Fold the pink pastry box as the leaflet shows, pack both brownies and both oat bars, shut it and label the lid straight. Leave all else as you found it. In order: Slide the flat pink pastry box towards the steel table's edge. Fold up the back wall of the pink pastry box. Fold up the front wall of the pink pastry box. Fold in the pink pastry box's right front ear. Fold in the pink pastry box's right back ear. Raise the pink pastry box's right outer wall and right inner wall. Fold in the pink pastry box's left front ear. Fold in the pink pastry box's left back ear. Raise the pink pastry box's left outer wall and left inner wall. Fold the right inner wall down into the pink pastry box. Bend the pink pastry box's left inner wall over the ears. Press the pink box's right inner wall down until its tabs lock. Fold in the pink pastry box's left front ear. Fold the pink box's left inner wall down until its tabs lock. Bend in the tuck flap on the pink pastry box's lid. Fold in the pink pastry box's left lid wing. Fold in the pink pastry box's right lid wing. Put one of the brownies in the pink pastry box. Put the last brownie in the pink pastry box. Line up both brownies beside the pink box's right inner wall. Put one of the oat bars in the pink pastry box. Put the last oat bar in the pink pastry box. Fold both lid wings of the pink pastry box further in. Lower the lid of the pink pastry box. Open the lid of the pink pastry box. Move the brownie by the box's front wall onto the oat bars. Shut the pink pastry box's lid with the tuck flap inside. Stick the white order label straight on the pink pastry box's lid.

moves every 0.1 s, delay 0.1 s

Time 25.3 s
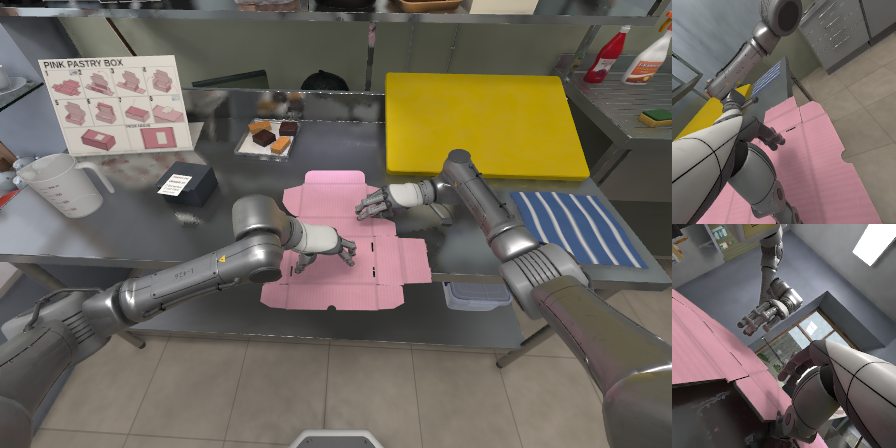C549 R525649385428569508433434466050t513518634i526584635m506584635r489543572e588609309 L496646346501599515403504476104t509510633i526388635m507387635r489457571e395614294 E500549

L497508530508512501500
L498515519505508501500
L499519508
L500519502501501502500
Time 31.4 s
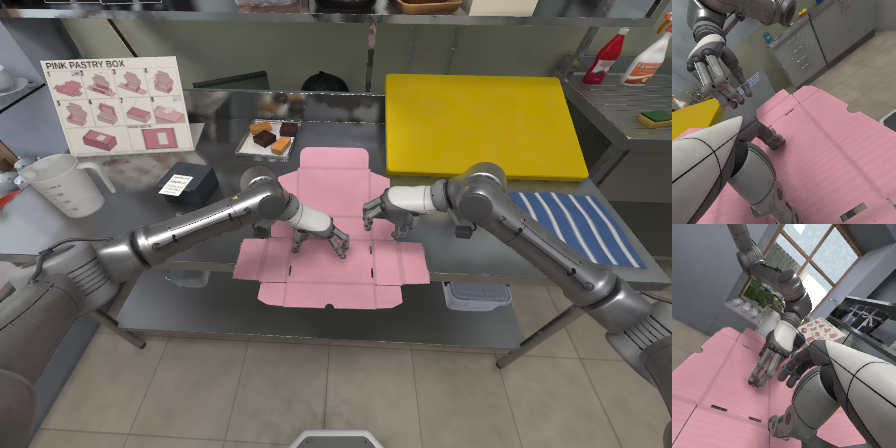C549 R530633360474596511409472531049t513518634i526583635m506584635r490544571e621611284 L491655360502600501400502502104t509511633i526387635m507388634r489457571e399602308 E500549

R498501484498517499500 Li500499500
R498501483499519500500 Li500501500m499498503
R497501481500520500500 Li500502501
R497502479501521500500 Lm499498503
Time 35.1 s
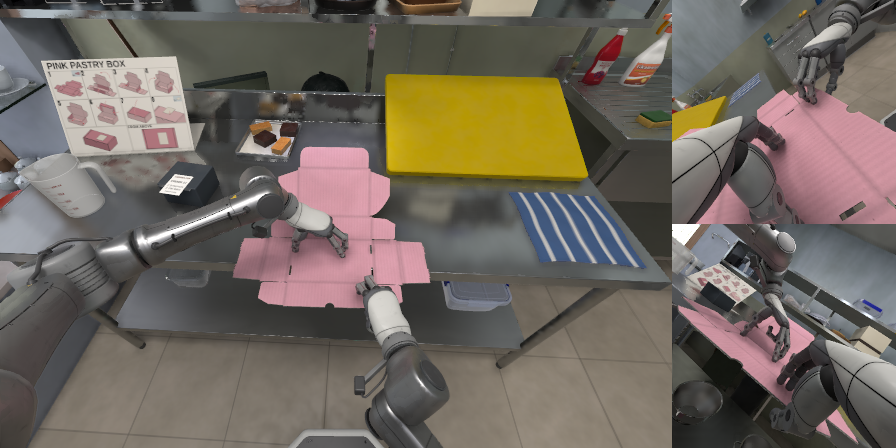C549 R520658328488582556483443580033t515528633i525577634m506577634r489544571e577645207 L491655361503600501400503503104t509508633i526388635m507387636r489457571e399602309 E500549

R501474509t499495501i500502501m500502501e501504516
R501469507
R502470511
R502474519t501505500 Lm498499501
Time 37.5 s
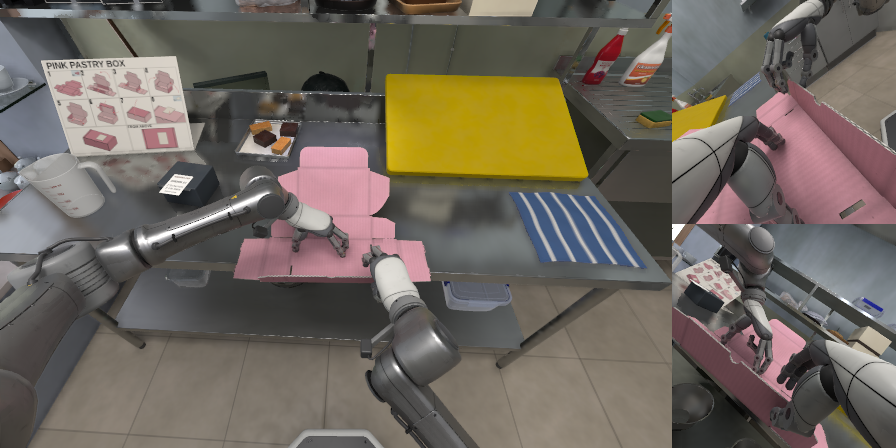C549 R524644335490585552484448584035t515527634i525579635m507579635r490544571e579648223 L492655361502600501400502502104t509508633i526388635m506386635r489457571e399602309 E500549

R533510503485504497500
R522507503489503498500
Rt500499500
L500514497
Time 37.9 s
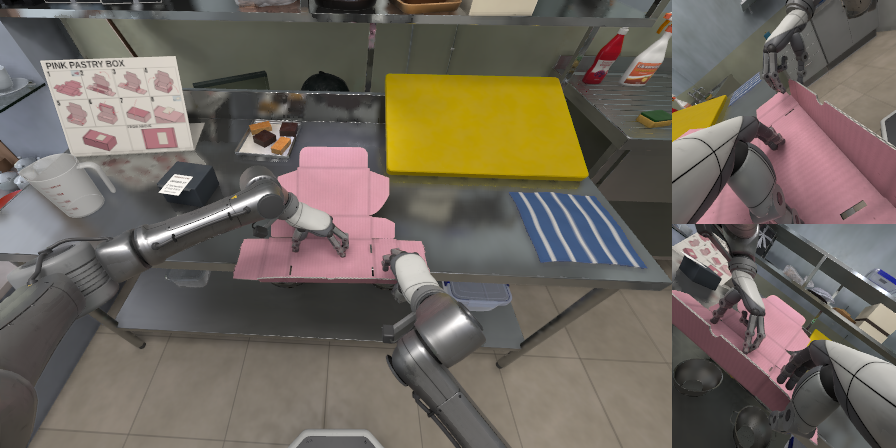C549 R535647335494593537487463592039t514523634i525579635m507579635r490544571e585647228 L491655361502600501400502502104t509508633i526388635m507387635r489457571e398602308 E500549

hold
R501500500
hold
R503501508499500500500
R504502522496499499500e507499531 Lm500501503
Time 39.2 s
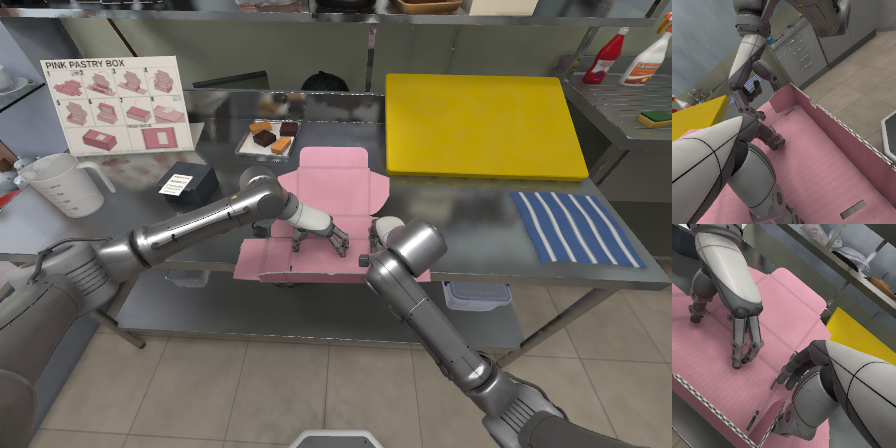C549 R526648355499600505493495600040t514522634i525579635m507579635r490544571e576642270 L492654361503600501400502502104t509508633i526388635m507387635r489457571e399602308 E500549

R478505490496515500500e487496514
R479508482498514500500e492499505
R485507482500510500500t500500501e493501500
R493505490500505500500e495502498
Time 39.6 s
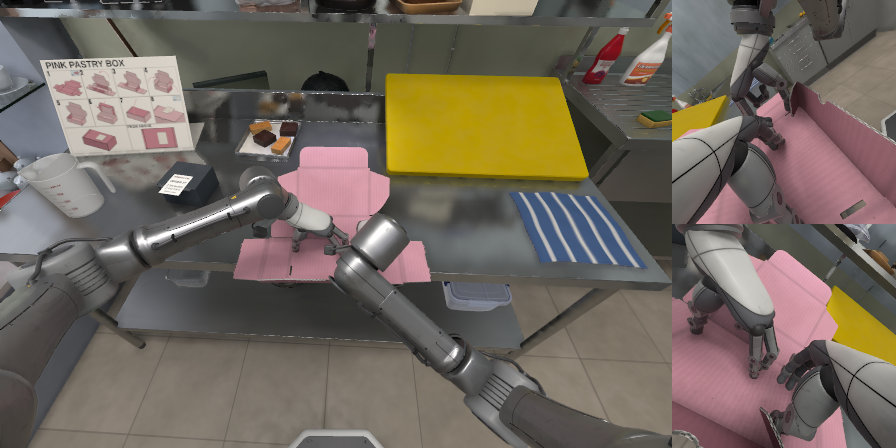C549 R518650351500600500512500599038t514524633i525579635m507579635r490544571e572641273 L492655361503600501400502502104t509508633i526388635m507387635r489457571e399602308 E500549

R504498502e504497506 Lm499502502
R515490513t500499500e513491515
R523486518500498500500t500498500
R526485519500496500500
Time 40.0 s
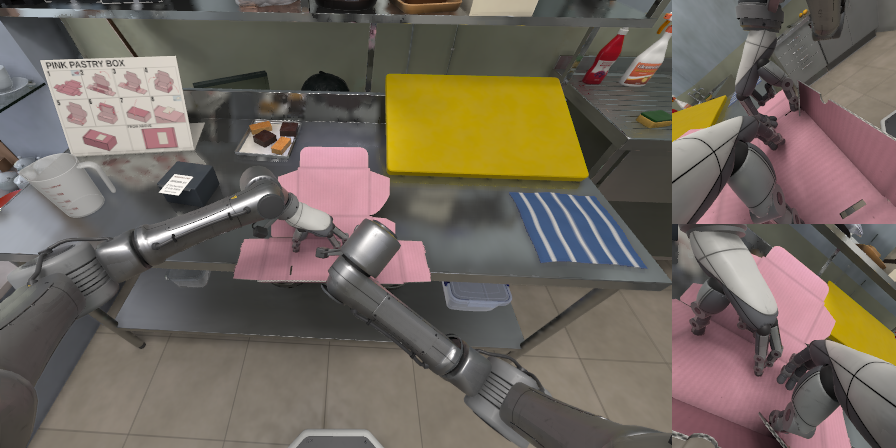C549 R520648352500600500516500599038t514524634i525579635m507579635r490544571e576639277 L492655361502600501400502502104t509508633i526388635m507387635r489457571e399602308 E500549

R528486516500493500500e528488513 Lm500502503
R531486515500491500500e537485511
R534485515500491500500e535486509
R535483515e528487507
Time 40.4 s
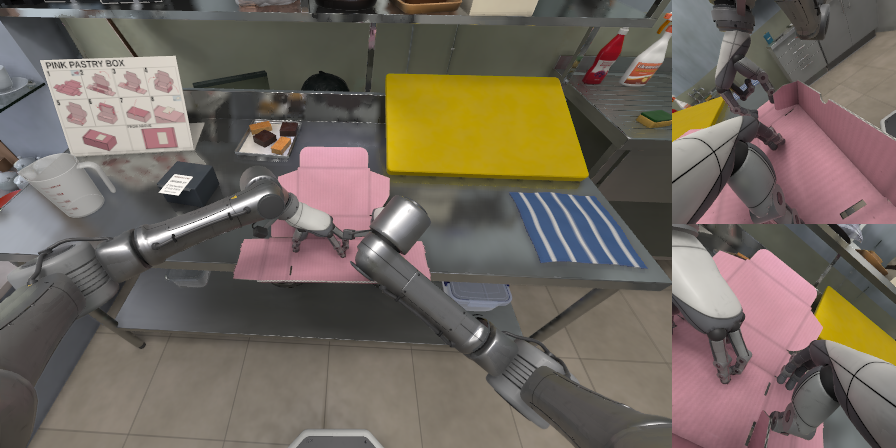C549 R530643358501600500508500600039t514523634i525579635m507579635r490544571e585636280 L492655361502600501400502502104t509508633i526388635m507387635r489457571e399602308 E500549

R533484521497496500500
R529487531491494500500
R525493538486491500500
R523497541484491499500
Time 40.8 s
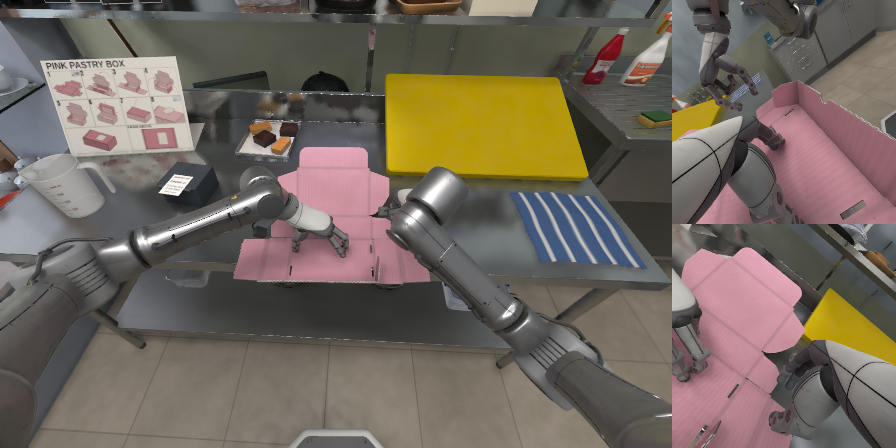C549 R543637366501600494499506600039t514523634i525579635m507579635r490544571e594629287 L491655361502600502400502502104t509508633i526388635m507387635r489457571e399602308 E500549

R517507536487493499500
R508521529491496499500
R497530517494499500500
R488531505497500500500
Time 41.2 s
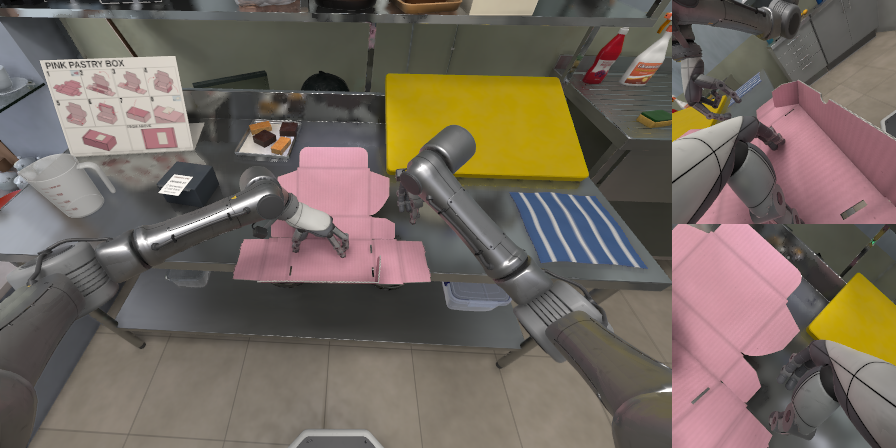C549 R549640380503597475489525596039t514523634i525579635m507579635r490544571e594619299 L491655360502600501400502502104t509508633i526388635m507387635r489457571e398602308 E500549

R484523492
R485510480
R489498472 Lm499502503
R492493469
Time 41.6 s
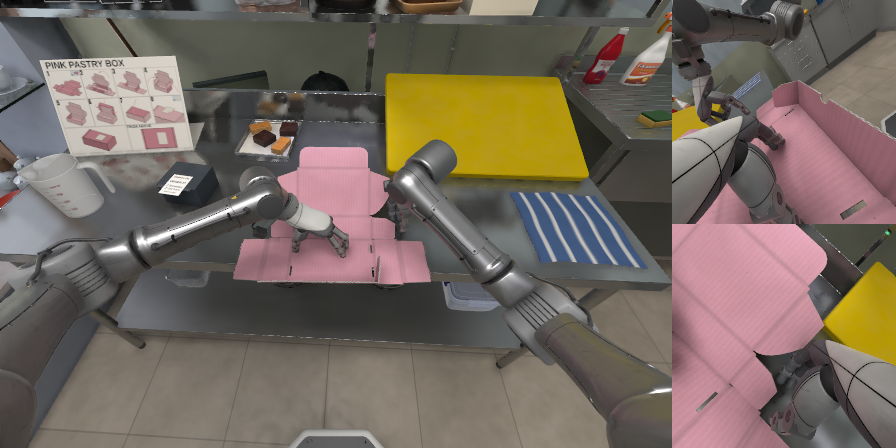C549 R544649378503596472489528595039t514523634i525579635m507579635r490544571e590622297 L492655360503600501400502502104t509508633i526388635m507387635r489457571e399602308 E500549

R492492471
R488492474
R480493479
R473495486i500498500
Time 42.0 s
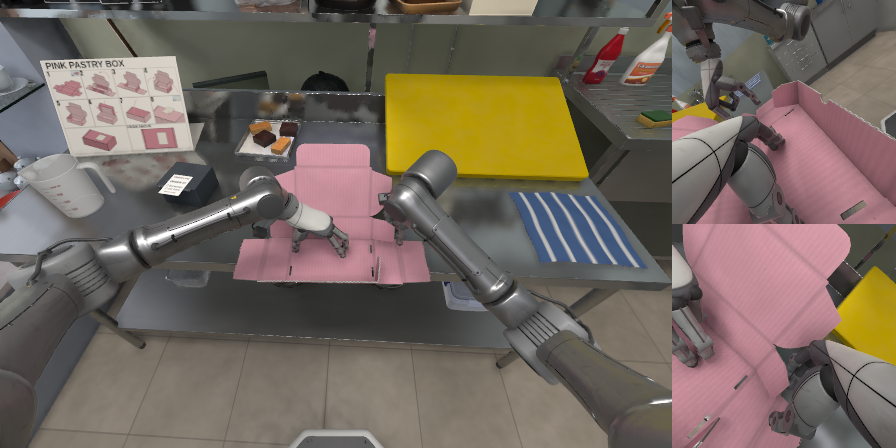C549 R539645365503596473489527596040t514523634i525580636m507579635r490544571e589627292 L491655361502600501400502502104t509508633i526388635m507387635r489457571e398602308 E500549

R469498494i501498500 Lm500501503
R468501500
R470505506
R473511511
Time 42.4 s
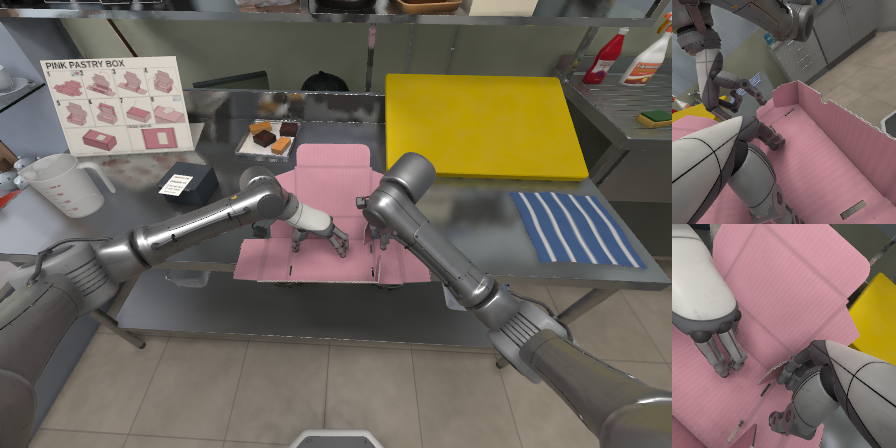C549 R526644363503596473489527596039t514523634i526577635m507579635r490544571e580627295 L492655361503600501400503502104t509508633i526388635m507387635r489457571e399602308 E500549

R481512511i500501500
R491507506
hold
hold
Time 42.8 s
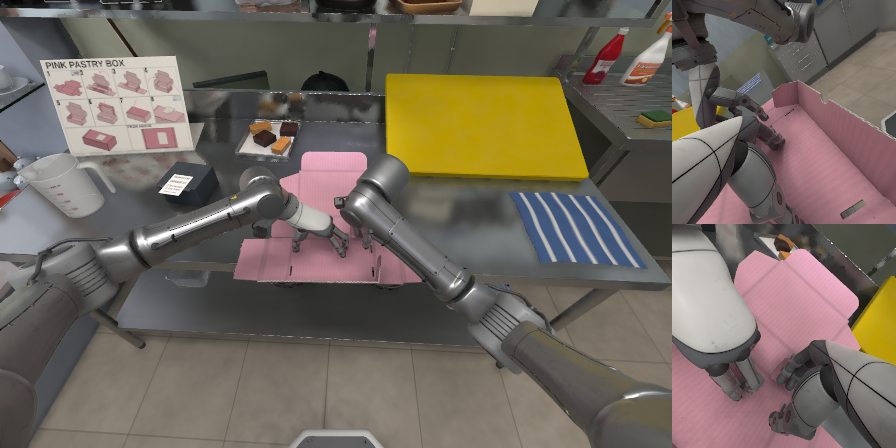C549 R520648366503596472489528595039t514523634i526578635m506578635r490544571e577627297 L492655361503600501400503502104t509508633i526388635m507387635r489457571e399602308 E500549

Ri500501500
hold
hold
hold
R510496496
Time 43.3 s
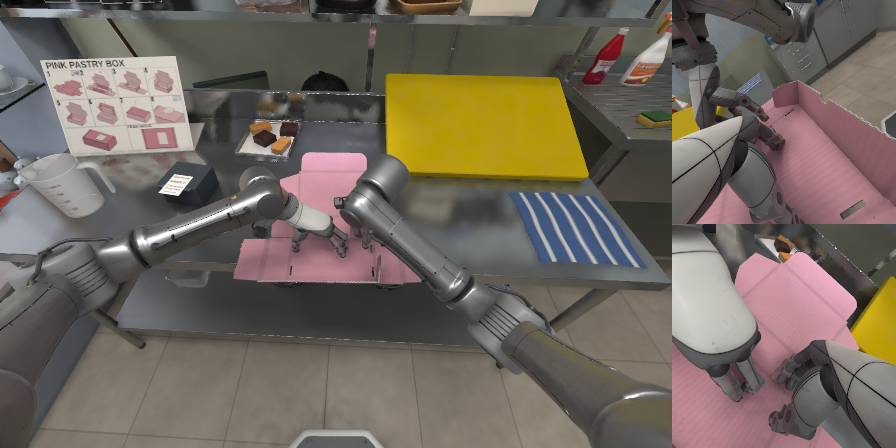C549 R520648366503596473489527596039t514523634i526578635m507578635r490544571e577627297 L492655361503600501400503502104t509508633i526388635m507387635r489457571e399602308 E500549

R523488489
R534484486502499500500e529501489
R540484487505498501500 Lm499502502
R543485490509496502500
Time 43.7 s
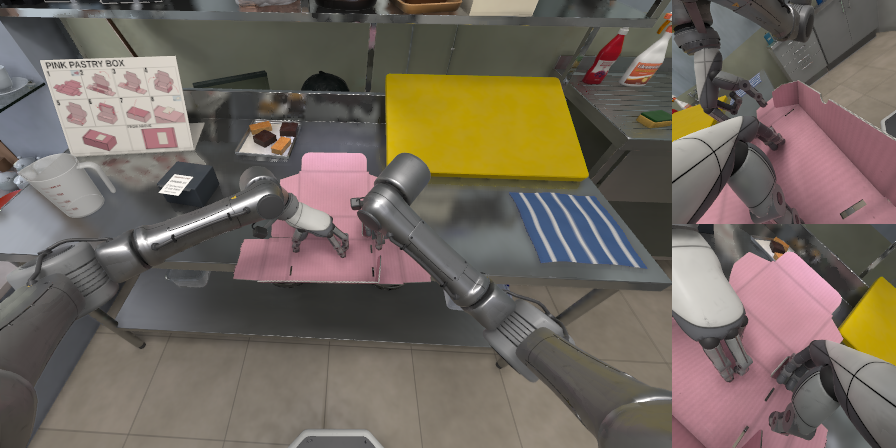C549 R529643362503597475488525596039t514523634i526579635m507579635r490544571e583627294 L492655361503600501400503502104t509508633i526388635m507387636r489457571e399602308 E500549

R545485490512493502500
R535488491510494501500
R517494495505497501500
hold
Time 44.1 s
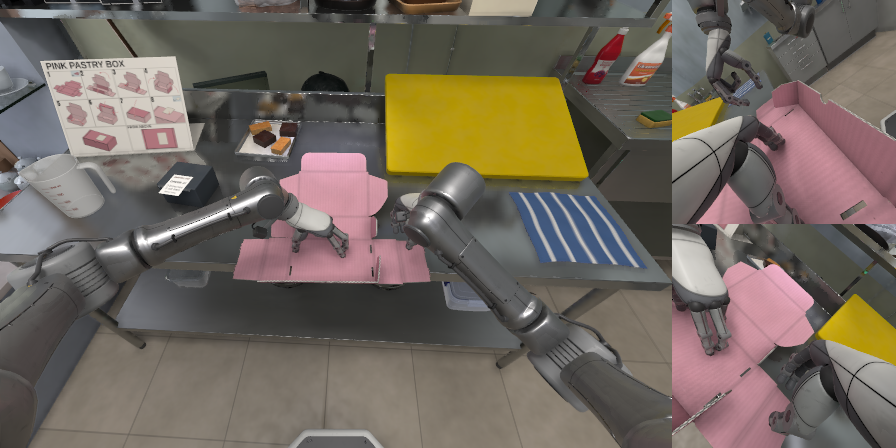C549 R544638359502599490481511598039t514523634i526579635m507579635r490544571e598628284 L491655361502600502400502502104t509508633i526388635m507387635r489457571e398602308 E500549

Lm500501502
hold
hold
R501500500
hold
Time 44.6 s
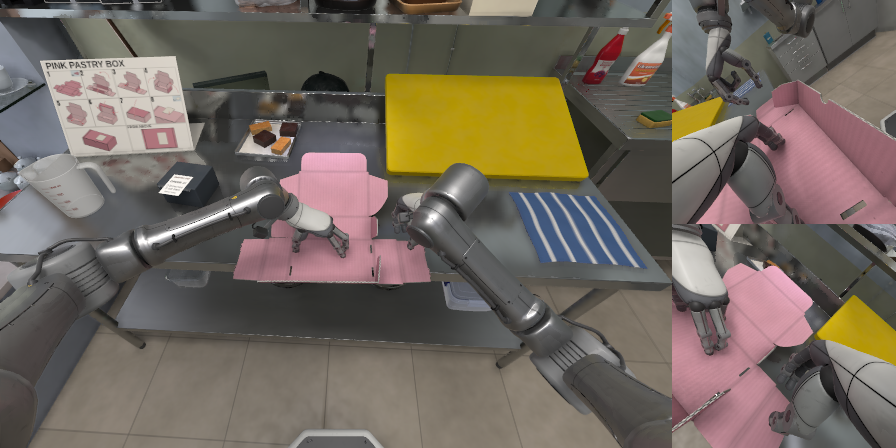C549 R544638359502599490480511597039t514523634i526579635m507579635r490544571e599628283 L492655361502600501400502502104t509508633i526388635m507387635r489457571e399602308 E500549

hold
hold
Lm500502503
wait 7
R503501496503493502500t500499500i500501500m500501500 L500502497t501495502i500502501m500503503
R505501492506487505500t499496500i500504500m500504500 L499493497t501492501i500505500m500506501
R507501490508484507500t499492500i500508500m500508500 L499492497499499505500t501491501i500509501m501510500
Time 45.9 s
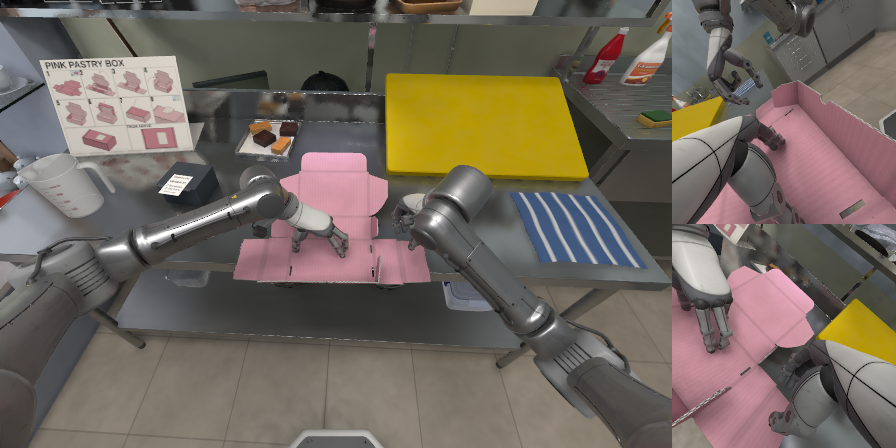C549 R545638357500600493471506596042t514522634i526580635m507580635r490544571e603629278 L491654359500600500400500502097t510503634i526391636m506389636r489457571e398601308 E500549

R507500488509485507500t499491500i500508500m500508500 L497493498t501491500i500508500m500511499
R507500487508484507500t499494500 L496496497500498501500t501492499i500503498m500509499
R507500488508484506500 L495498498500498499500t500499499m500509499
R507501489508485506500i500501500m500501500 L495500499500498499500t500499500i500503499m500505500
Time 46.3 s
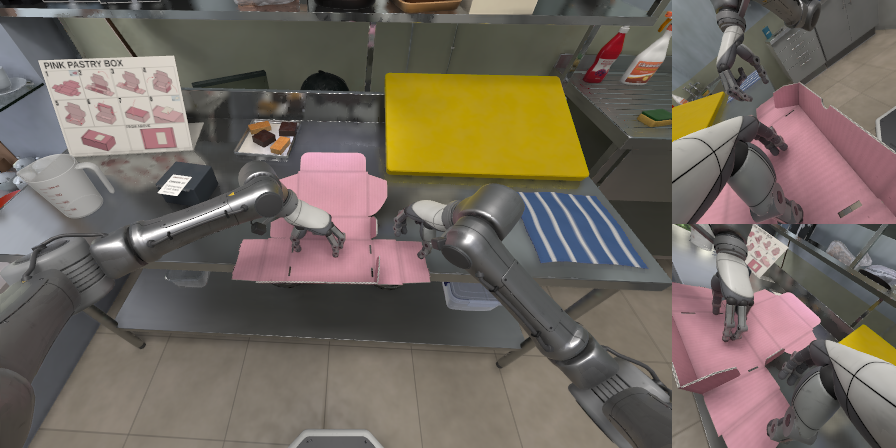C549 R547638354492600503453494588058t512513634i526588635m507588635r490544571e610629270 L490652359498600500400498500076t511493634i525400636m507401635r489457571e397600308 E500549

R507502489508485507500 L495500499500498499500t500498500m500504500
R508501488508484507500 L495500499500498499500i500504500
R509501487508484507500 L495500498500498498500i500504500
R510502486508484508500 L495500498500498498500t500489500i500505500m500506500r500500499
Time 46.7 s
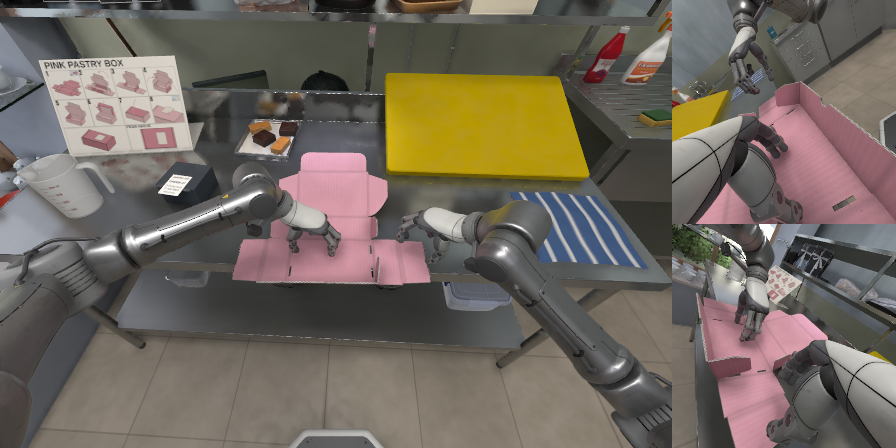C549 R549639349480597513434477572059t512513634i526588635m507589635r490544571e621625256 L487652359501600500400501497070t512492634i525405636m507406635r489457571e394601306 E500549

R511504486509483508500 L495500498t500501500i501500500m500500501r501500500
R511506486510484509500 L497503499500499500500t500502500i501500500m500499500
R511506487509486509500 L499507499500499501500t499505500i500499500m500497500
R511508488508489509500 L500510499500500502500r499500500
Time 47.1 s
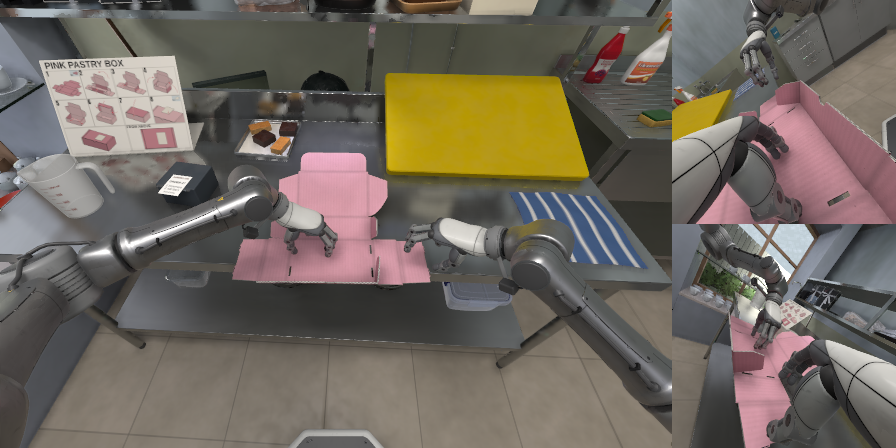C549 R553640344467593519424462554059t512513634i526588635m507589635r490544571e629620249 L486653359501600500400501496068t512491634i526406636m507407635r490457571e393601305 E500549

R510509489508491509500 L500510499500500502500
R508511490508494510500 L499512499500500503500
R507513492507496510500 L499515499
R507516493507499511500 L498516499
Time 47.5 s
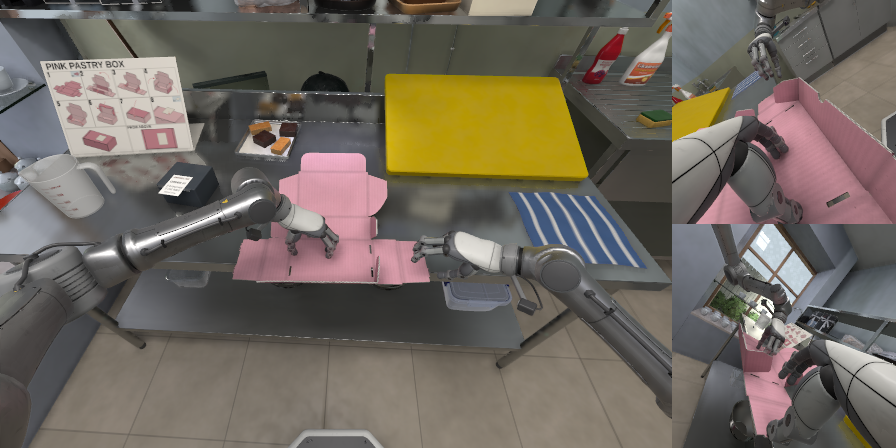C549 R557645341451583526426445539059t512513634i526588635m507589635r490544571e633618240 L487655360500600500400500495069t511493634i526407635m507408635r489457571e395602306 E500549

R508519494507501513500 Lm500498501
R507522493507503514500 Lt500498500m500497501
R505522495507503514500
R497517500505502510500
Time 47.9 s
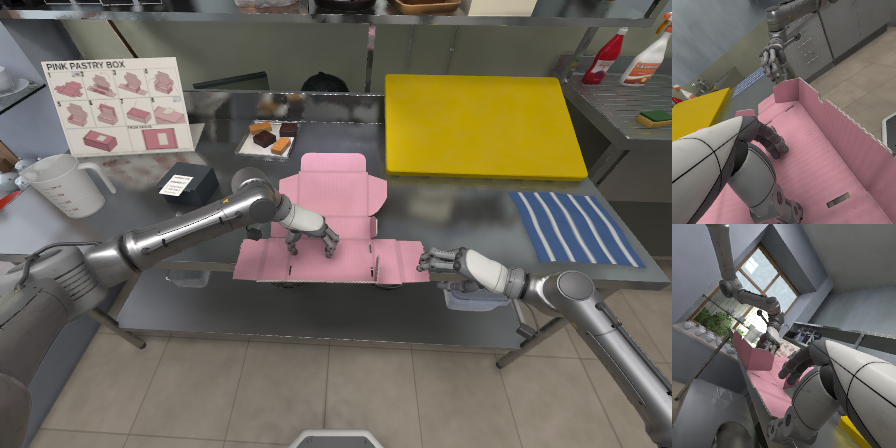C549 R559651339439571535438430535059t512513634i526588635m507589635r490544571e626625233 L487655360500600500400500495069t511493634i526407635m507408635r489457571e395602307 E500549

R488511508502501505500 Lm500496502
R481506513 Lt500497500
R479502514
R484486511499499498500 Lm500495502
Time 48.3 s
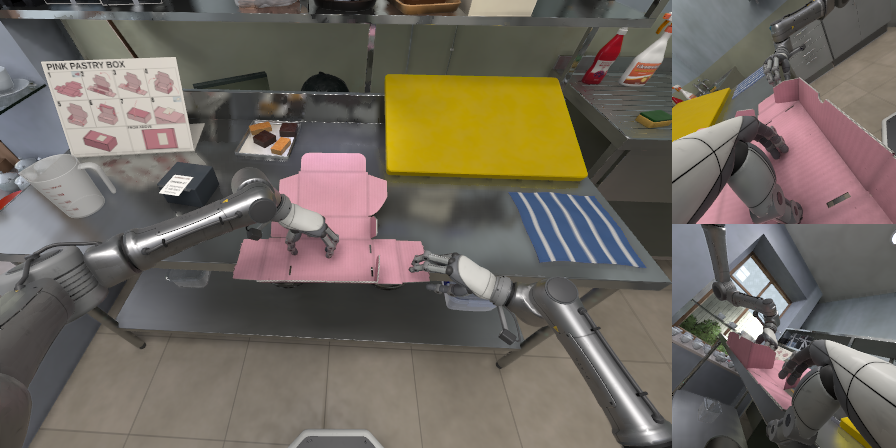C549 R554655342435566538443425533059t512513634i526588635m507589635r490544571e618632233 L487654360500600500400500495069t511493634i526407635m507408635r489457571e395602307 E500549

R490470506498498496500
R492462504498496495500
R489462504497494494500 Lt501496500m500494502
R484464506496493492500
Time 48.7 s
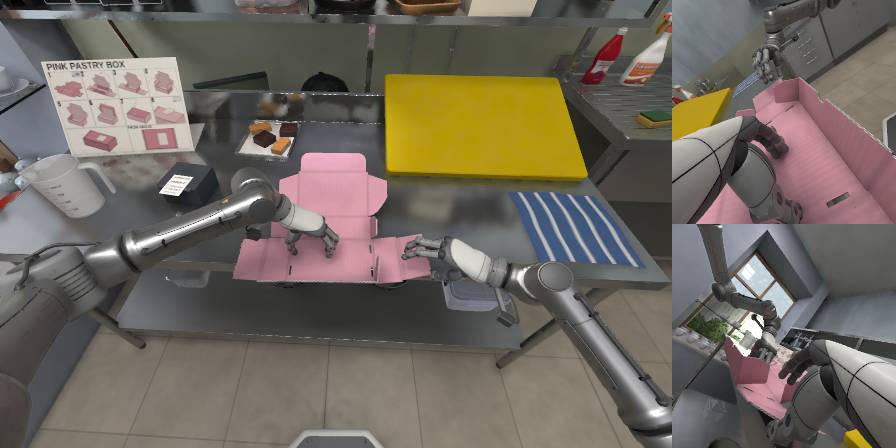C549 R549642345437571532437430532060t512512634i526588635m507589635r490544571e625626241 L487654360500600500400500495069t512493634i526407635m507408635r489457571e395602307 E500549

R478466507495492490500t500501500 Li499498500
R473469507495492488500 Li499499501
R468472507495492488500t500503500 Lt501496501m499493503
R465477507496492488500
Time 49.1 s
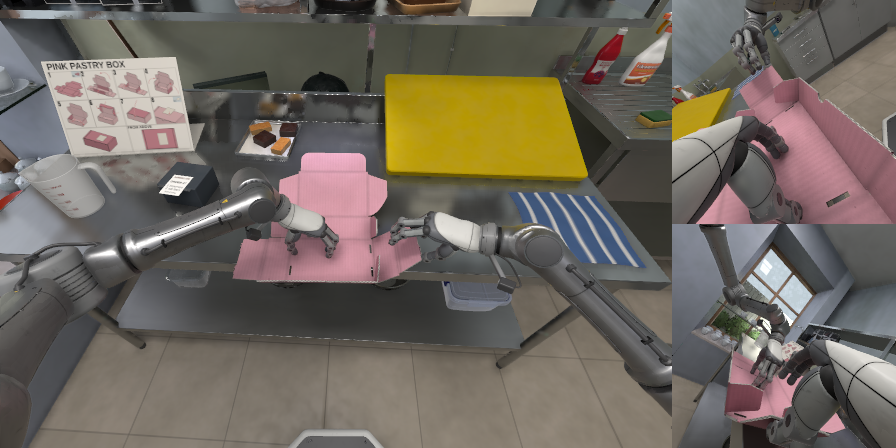C549 R540631347446581521424442530061t512511634i526588635m507589635r490544571e630618254 L487654360501600500400501495069t512493633i526406635m507407635r489457571e395602306 E500549

R463481507496493489500
R462486507497494490500
R462491507498495493500t501503499 Lt501496500i499498500m499492502
R469497509500494501500
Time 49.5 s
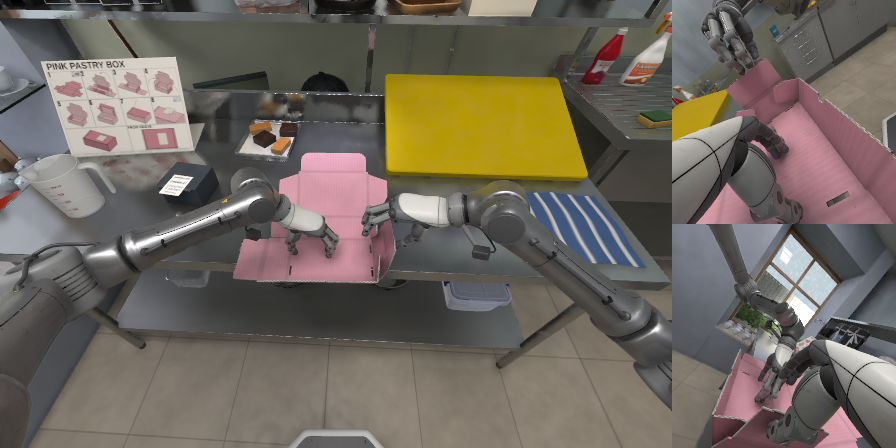C549 R524624349458590511413456524060t512513634i526588635m507589635r490544571e624613278 L487654360501600501400501496069t512492634i526407636m507407635r489457571e395602306 E500549

R479502510502493510500
R483505508504495515500t500502500
R482507504504498517500 Lm499492502
R481512500503500518500 Li499499500
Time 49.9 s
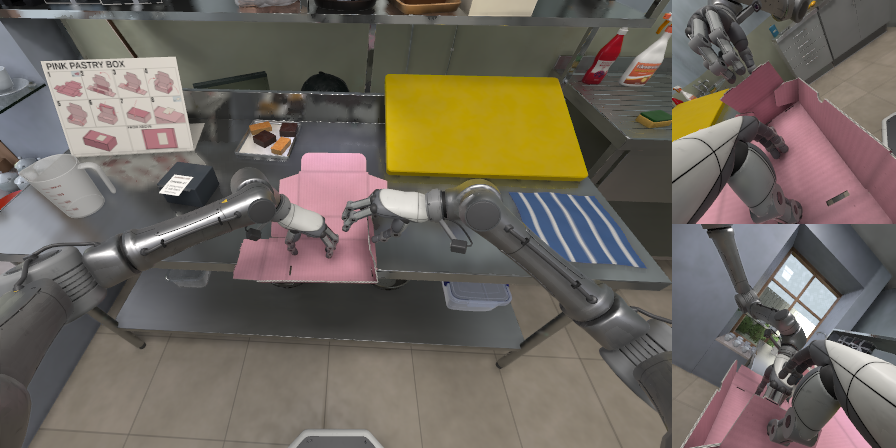C549 R516625352445583511419444516058t513514633i526588635m507589635r490544571e620616281 L487654360501600501400501496069t512492634i526406636m507407635r489457571e395602306 E500549

R484517500503500518500
R489525500503500516500t500500501 Li499499499
R494529500503500512500t500498501 Lm500491502
R498521500501501507500t499495501
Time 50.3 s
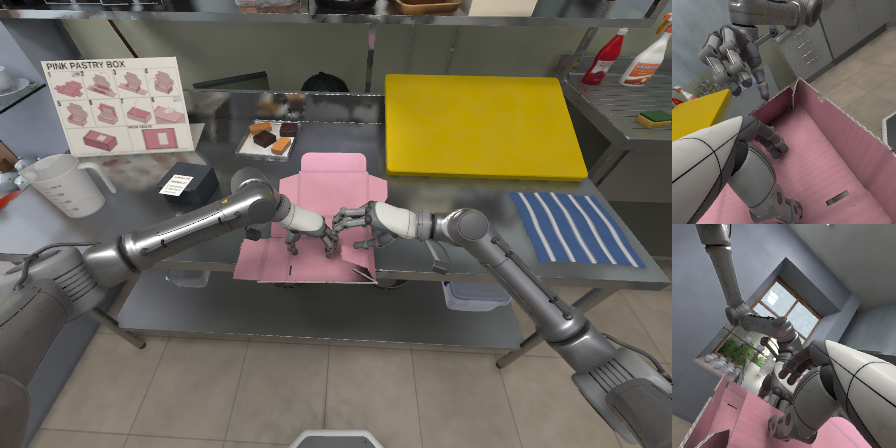C549 R509633352426566515435425512053t513519634i526588635m507589635r490544571e609629272 L487654360500600501400500496069t512492634i525405635m507407635r489457571e395602306 E500549

Rt499493501 Li499500500
R499505500t498488501
Rt498486501 Li499501501
Rt497484501 Li500501501m499491503
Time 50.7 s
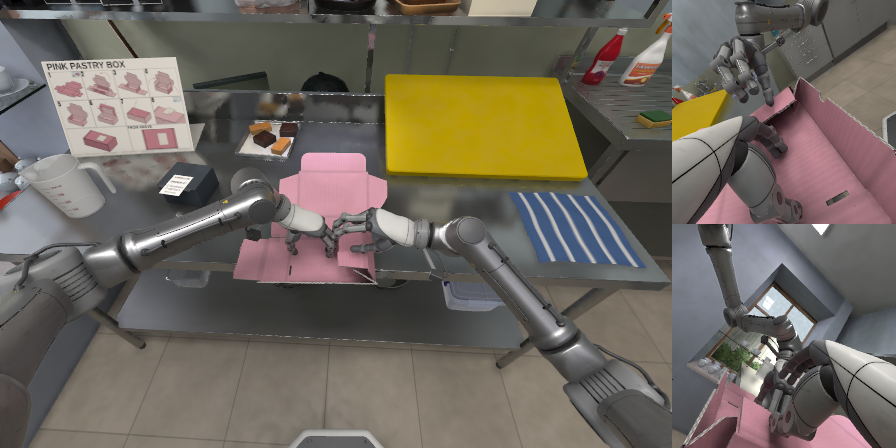C549 R509634352425564516437424513050t514522634i526588635m507589635r490544571e608630271 L487655360500600501400500495069t512492634i525405635m507406635r489457571e395602306 E500549

Rt497483500
Rt497481500
Rt497479500 Lt500496501i500502500
Rt496478500
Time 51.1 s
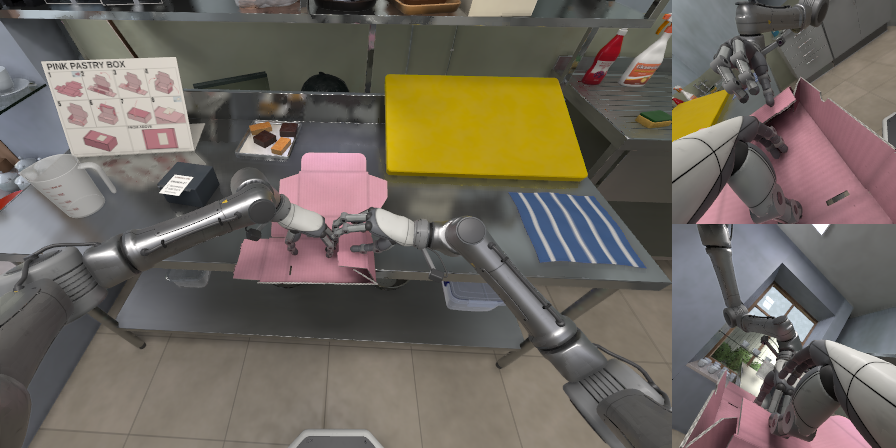C549 R509634352425564516437424513051t514521634i526588635m507589635r490544571e608630271 L487654360501600501400501495069t512492634i525405635m507407635r489457571e395602306 E500549

R500502500500500499500t496477499
R502492501499500495500t496476499 Li501502500
R505481501498500492500t496477498 Lt500497500m499490502
R512476501497500489500t497482498 L499516499
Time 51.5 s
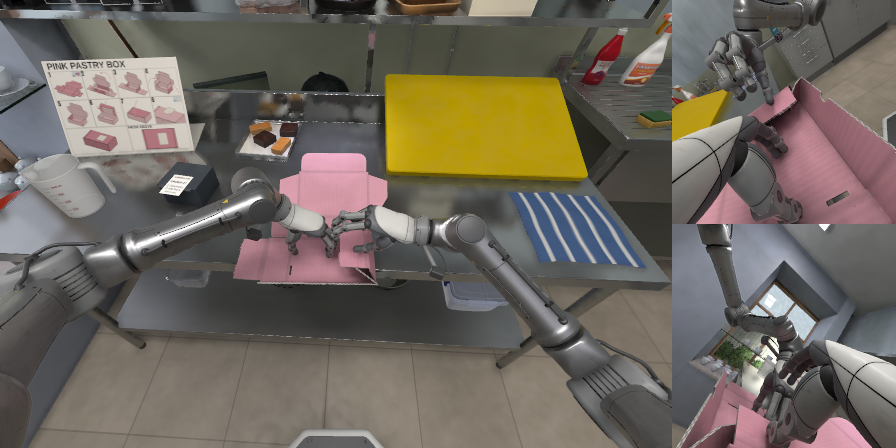C549 R509631352428568515434426513065t512507634i526588635m507589635r490544571e610629272 L487654360500600501400500495069t512491634i525406635m507407635r489457571e395602307 E500549

R516476501497500488500t499491499
R519478501498500488500t500499500 Lm498490503
R522481501498500489500t501505501 Li501502501m498489503
R526483501498499489500t502514501 L499516499499500503500
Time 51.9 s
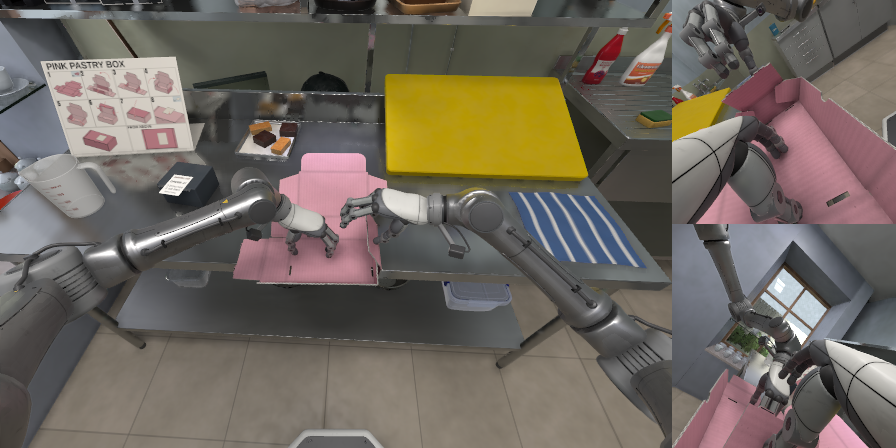C549 R516622352440579513422439516076t510497633i526588635m507589635r490544571e619618278 L487654360500600501400500495069t512492634i525406635m507407635r489457571e395602306 E500549

R530484501497500489500t502514501
R532486501497500489500t502511501 Li501502500
R529489501498500491500 Lm498488502
R518494501
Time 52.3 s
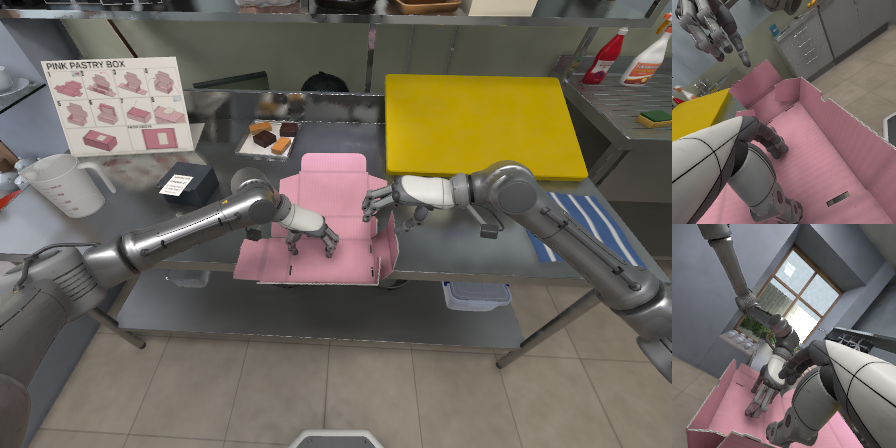C549 R529616352453588510414452517061t512511634i526588635m507589635r490544571e628607281 L487654360500600501400500495069t512492634i525406636m507407635r489457571e395602306 E500549

hold
hold
Lm497487502
Lt501496499
hold
